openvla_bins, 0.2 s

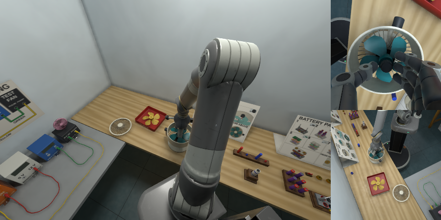R 102 143 884, 1 65 76, 17 -75 64, 38, tips 0 -31 176, 30 29 178, 0 30 178, -30 30 178. Base. Head -27 46. Camera 891, 0 -70 -72

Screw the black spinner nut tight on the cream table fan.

129 128 128 127 73 71 64 128 128 128 128 128 128 128 128 128 128 128 128 128 128 128 128 128
